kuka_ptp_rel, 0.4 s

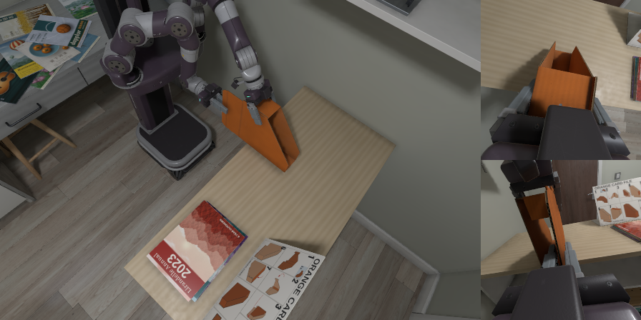R joints -43 34 31 121 42 -95 4, 470 -14 137, 100 1 0, 1 -100 1, 18. L joints -20 28 17 69 -20 36 35, 626 27 206, 55 1 -84, 2 -100 0, 87. Torso joints 620. Base. Camera 902 -546 1013, -24 39 -89, 75 65 9

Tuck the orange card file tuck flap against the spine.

R: PTP_REL {A1 -2.69, A2 -7.27, A3 -1.50, A4 5.73, A5 2.80, A6 2.65, A7 -2.01}
L: PTP_REL {A1 0.04, A2 0.10, A3 -0.04, A4 -0.09, A5 0.08, A6 0.04, A7 -0.10}
L: GRIP(69.7)
